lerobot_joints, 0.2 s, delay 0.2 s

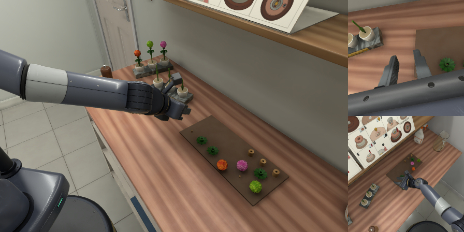R joints -27 31 82 51 33 111, 553 359 103, 37 66 -65, 87 -49 -1, 30. Torso joints 274. Base. Camera 653 -194 568, -17 73 -66, 98 19 -4
{"j1.pos": -27.1, "j2.pos": 31.4, "j3.pos": 82.1, "j4.pos": 50.6, "j5.pos": 33.1, "j6.pos": 111.3, "grip.pos": 27, "t1.pos": 273.8, "forward.pos": 0.0, "left.pos": 0.0, "turn_left.pos": 0.0}

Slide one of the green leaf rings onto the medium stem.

{"j1.pos": -17.1, "j2.pos": 34.6, "j3.pos": 80.6, "j4.pos": 52.6, "j5.pos": 36.1, "j6.pos": 105.2, "grip.pos": 27, "t1.pos": 273.8, "forward.pos": 0.1, "left.pos": 0.0, "turn_left.pos": 0.0}
